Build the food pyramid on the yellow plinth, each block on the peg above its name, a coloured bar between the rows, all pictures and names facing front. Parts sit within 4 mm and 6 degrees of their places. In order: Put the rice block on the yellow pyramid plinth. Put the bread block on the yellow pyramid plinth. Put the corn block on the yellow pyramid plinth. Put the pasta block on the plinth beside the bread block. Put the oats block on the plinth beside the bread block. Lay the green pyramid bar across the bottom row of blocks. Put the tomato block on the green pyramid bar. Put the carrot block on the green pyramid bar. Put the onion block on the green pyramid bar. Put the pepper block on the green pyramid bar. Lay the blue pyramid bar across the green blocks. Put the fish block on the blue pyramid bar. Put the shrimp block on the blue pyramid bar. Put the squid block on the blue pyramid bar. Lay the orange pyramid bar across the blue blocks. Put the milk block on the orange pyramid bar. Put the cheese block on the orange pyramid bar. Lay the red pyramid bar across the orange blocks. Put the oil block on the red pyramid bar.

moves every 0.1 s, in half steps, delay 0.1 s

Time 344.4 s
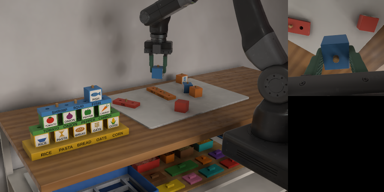C519 R512590584501600500597500475043e564479528

R410476413500526500500
R410476413498526501500
R408476414499526503500
R410474413499526503500
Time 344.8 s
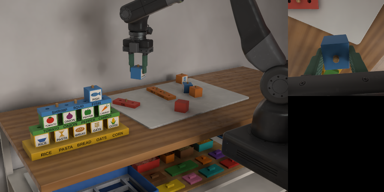C519 R492586565501600500590499456043e557480519

R410474413498526501500
R411476415500526500500
R411476415500524500500
R411476415499524503500
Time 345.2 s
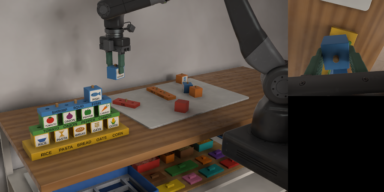C519 R471580545501600500579499439043e549483511

R411476415499524503500
R410476413500522500500
R410480413500520500500
R410490413499520503500
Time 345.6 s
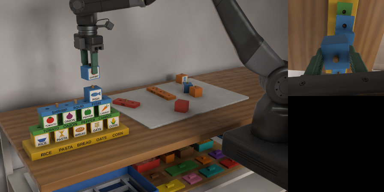C519 R450576526501600500568499426043e538491503

R411500415499520503500
R419526424500516500500
R435550437500512500500
R462558463
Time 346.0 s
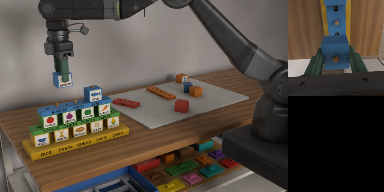C519 R431579509501600500557500418043e523505495

R487550484
R501528497
R503508501
hold
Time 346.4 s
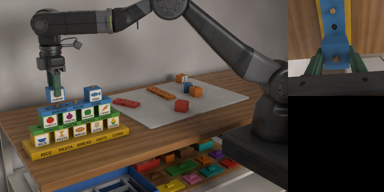C519 R427588505501600500556500417043e518513492

hold
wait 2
R506496501
R508496502
hold
